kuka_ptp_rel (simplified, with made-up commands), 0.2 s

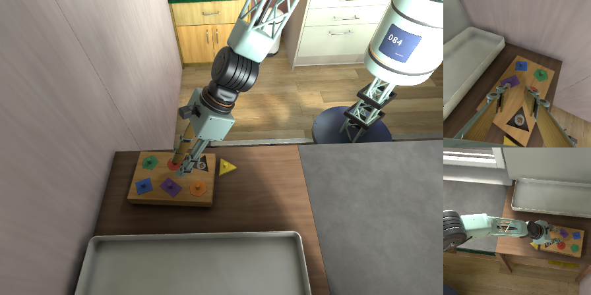R joints 3 62 82 111 -4 82, 1121 -87 112, 55 -10 -83, -29 -95 -8, 44. Torso joints 290. Base. Camera 1230 320 775, -31 -47 -83, -80 60 -4

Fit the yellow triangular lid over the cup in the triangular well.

PTP_REL {A1 -0.74, A2 -0.30, A3 0.82, A4 -4.75, A5 -2.04, A6 6.65}
